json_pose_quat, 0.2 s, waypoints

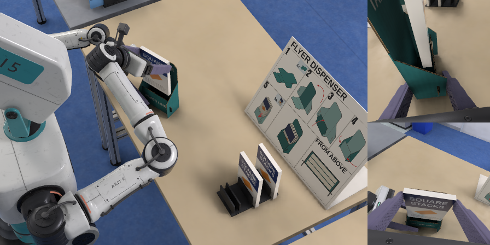R 471 203 231, 64 36 -67, 49 -87 0, 104. L 472 239 25, 40 -68 -61, -86 -50 0, 58. Base. Camera 99 -971 1573, 22 55 -80, 92 -39 -1
{"right": {"position": [0.471, 0.203, 0.231], "rotation": [0.103, -0.885, -0.232, -0.390], "gripper": 0.104}, "left": {"position": [0.472, 0.239, 0.025], "rotation": [0.217, 0.778, -0.448, 0.382], "gripper": 0.058}, "base": [0.000, 0.000, 0.000]}

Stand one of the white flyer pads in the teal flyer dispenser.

{"right": {"position": [0.486, 0.211, 0.218], "rotation": [0.103, -0.884, -0.233, -0.391], "gripper": 0.098}, "left": {"position": [0.471, 0.239, 0.021], "rotation": [0.220, 0.779, -0.449, 0.378], "gripper": 0.054}}
